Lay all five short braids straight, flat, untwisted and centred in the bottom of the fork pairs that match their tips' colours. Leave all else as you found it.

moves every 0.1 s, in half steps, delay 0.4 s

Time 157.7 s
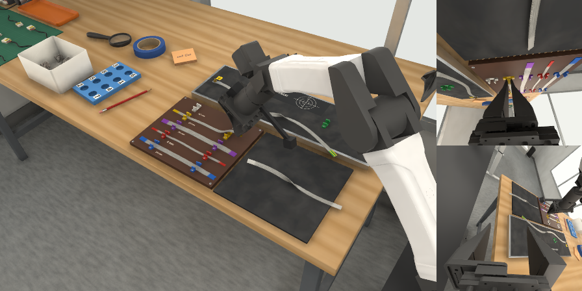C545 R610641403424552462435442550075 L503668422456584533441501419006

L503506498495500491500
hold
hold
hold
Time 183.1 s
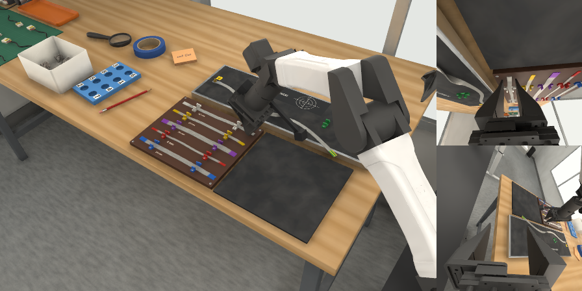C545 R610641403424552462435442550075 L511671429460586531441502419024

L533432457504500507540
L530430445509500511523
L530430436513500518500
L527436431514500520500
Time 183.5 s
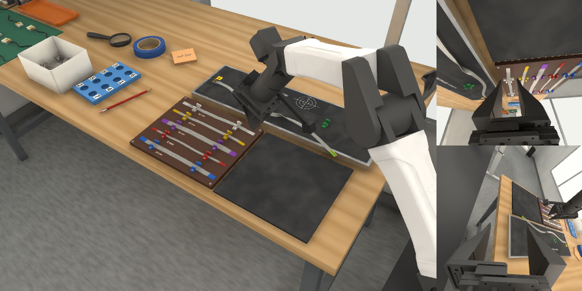C545 R610641403424552462435442550075 L516660425459586531441501420052

L522444431514500520500
L517458446512500516500
L512472461507500512500
L506484478504500507500
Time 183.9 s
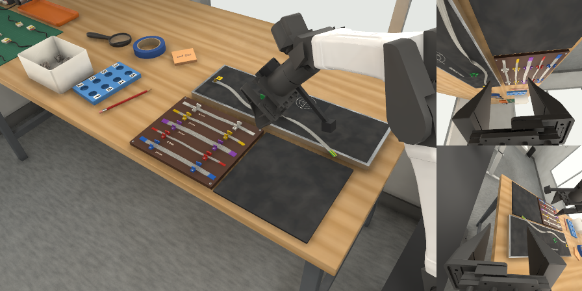C545 R610641404424552462436442550075 L522648416452580537440501420075

hold
hold
hold
hold
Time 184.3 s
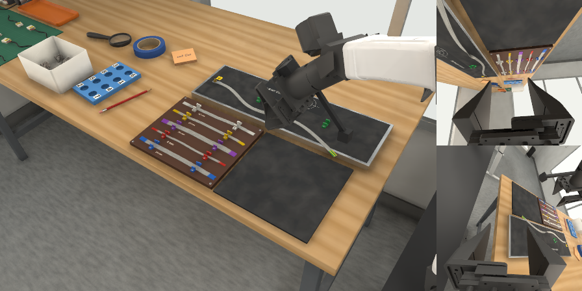C545 R610641403424552462435442550075 L525641406445572542440501420075

hold
hold
hold
hold
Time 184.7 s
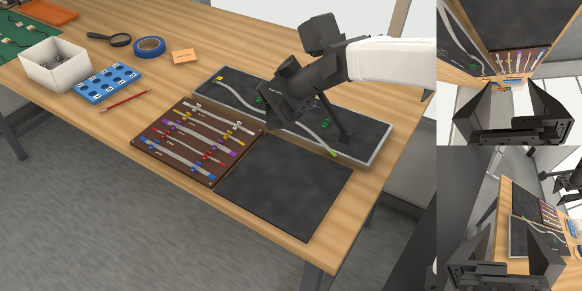C545 R610641403424552462435442550075 L525641406444572542440501420075

hold
hold
hold
hold
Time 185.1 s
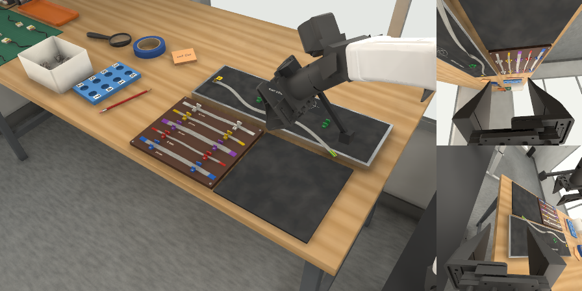C545 R610641403424552462435442550075 L525641406444572542440501420075

done
